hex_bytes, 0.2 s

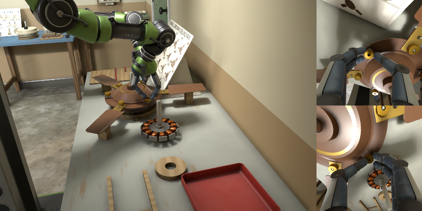R -56 432 944, 5 100 1, 100 -5 -2, 11, tips 0 -12 141, 12 16 146, -12 16 146. L -83 435 1114, -4 100 6, 44 7 -90, 19, tips 0 19 144, 12 -16 146, -12 -19 146. Base. Camera 526, -2 45 89, 100 4 0

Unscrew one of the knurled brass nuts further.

8128067D47FB7BFD7BC788007D380E8008008008008008007F68067F3805852D77DA78008008008008008008008008008007FE7FE
